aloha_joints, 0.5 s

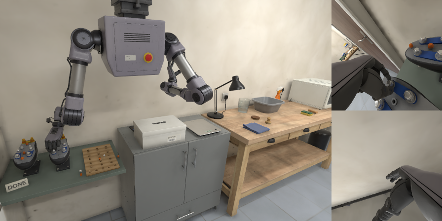R joints -47 18 139 42 64 -153, 237 -423 664, 2 -73 68, 82 40 41, 96, tips 15 -12 123, 26 105 124, 5 106 125, -16 106 122, -40 102 103. L joints -17 14 93 -4 -108 150, 187 437 189, 0 0 -100, 87 -50 0, 7, tips 15 -31 124, 22 -61 125, 5 -43 74, -11 -40 66, -27 -38 59. Torso joints 755. Base. Camera -971 302 813, 83 -43 -34, -45 -89 3
[-0.295, 0.250, 1.618, -0.068, -1.888, 2.618, 0.07, 0.015, -0.031, 0.124, 0.022, -0.061, 0.125, 0.005, -0.043, 0.074, -0.011, -0.040, 0.066, -0.027, -0.038, 0.059, -0.812, 0.308, 2.435, 0.731, 1.119, -2.662, 1.00, 0.015, -0.012, 0.123, 0.026, 0.105, 0.124, 0.005, 0.106, 0.125, -0.016, 0.106, 0.122, -0.040, 0.102, 0.103, 0.755, 0.000, 0.000, 0.000]

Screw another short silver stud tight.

[-0.530, 0.193, 1.726, -0.463, -1.378, 1.939, 0.01, 0.016, -0.046, 0.120, 0.021, -0.049, 0.121, 0.005, -0.043, 0.068, -0.011, -0.040, 0.060, -0.027, -0.038, 0.055, -0.811, 0.305, 2.434, 0.729, 1.117, -2.660, 1.00, 0.015, -0.012, 0.123, 0.026, 0.105, 0.124, 0.005, 0.106, 0.125, -0.016, 0.106, 0.122, -0.040, 0.102, 0.103, 0.755, 0.000, 0.000, 0.000]
